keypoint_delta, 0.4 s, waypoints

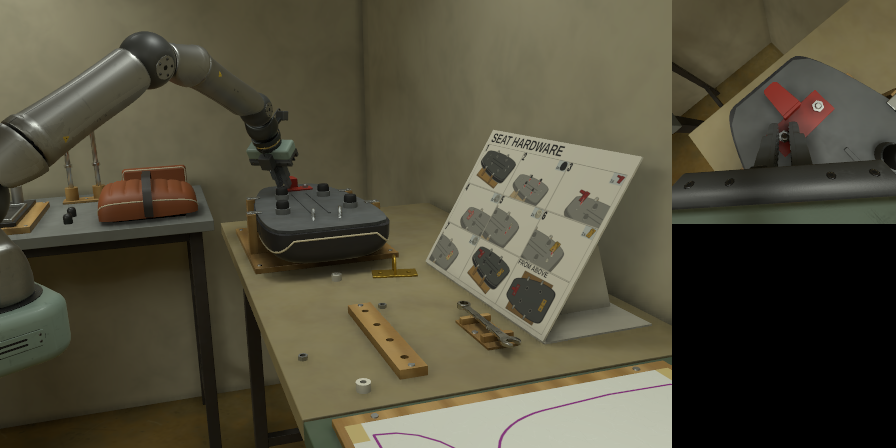R -143 298 1611, 20 86 48, 92 0 -38, 12. Base. Camera 418, -1 25 97, 100 4 0

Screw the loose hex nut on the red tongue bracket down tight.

R472500523575500457538500447 B500500500
